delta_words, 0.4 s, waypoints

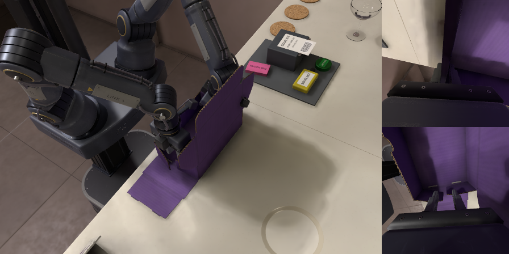R -130 861 566, 1 100 -1, 75 -1 -66, 34. L -28 903 789, -25 89 38, -58 18 -80, 17. Base. Camera 940, -8 79 61, 100 10 0

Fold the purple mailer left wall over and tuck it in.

R left 1 down 4 tipleft 1 close 1 L down 7 away 1 tipnear 3 tipleft 3 close 2
